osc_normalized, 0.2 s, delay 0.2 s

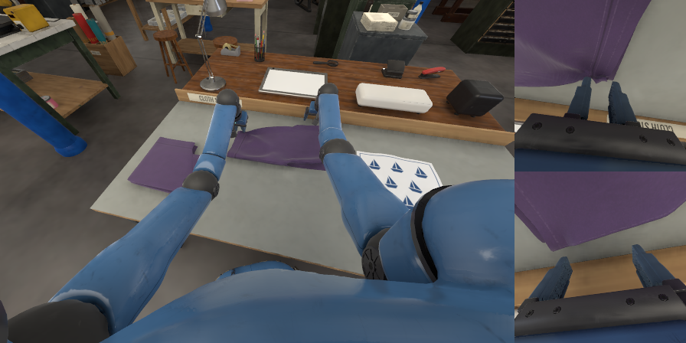R 783 -466 868, 39 -18 -90, 41 91 0, 93. L 745 -59 905, 38 -17 -91, 40 92 0, 29. Base. Head -11 55. Camera 101 -14 1461, 56 -11 -82, -20 -98 0

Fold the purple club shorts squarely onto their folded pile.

[-0.001, 0.001, 0.003, 0.000, 0.000, 0.000, -0.97, 0.000, 0.000, 0.000, 0.000, 0.000, 0.000, 0.38, 0.000, 0.000, 0.000, 0.000, 0.000]
